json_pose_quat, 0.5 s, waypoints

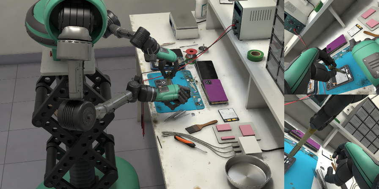R 399 -95 815, 62 1 -79, 79 2 62, 16, tips 17 25 106, 17 68 107, 6 44 74, -10 41 66, -21 39 60. L 351 -1 891, 4 12 -99, -99 -14 -5, 5, tips 14 -38 125, 24 -57 125, 6 -58 125, -11 -43 56, -22 -42 51. Base. Camera 75 -1509 1888, 9 81 -58, 99 -12 -1
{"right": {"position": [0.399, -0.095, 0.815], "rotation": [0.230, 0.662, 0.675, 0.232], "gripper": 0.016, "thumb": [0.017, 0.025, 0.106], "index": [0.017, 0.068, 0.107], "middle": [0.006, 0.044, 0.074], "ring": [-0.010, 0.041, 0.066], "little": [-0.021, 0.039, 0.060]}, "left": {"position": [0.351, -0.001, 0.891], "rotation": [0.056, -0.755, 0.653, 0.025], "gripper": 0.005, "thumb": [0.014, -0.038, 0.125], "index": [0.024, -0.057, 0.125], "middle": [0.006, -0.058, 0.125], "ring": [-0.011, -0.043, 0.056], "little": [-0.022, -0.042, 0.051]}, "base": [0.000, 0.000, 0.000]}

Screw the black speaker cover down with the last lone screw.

{"right": {"position": [0.399, -0.094, 0.815], "thumb": [0.017, 0.025, 0.107], "index": [0.017, 0.068, 0.108]}, "left": {"position": [0.350, 0.001, 0.889], "rotation": [0.059, -0.590, 0.805, 0.015], "gripper": 0.000, "thumb": [0.015, -0.043, 0.123], "index": [0.023, -0.054, 0.124], "middle": [0.006, -0.056, 0.124], "ring": [-0.011, -0.042, 0.057], "little": [-0.021, -0.041, 0.053]}}
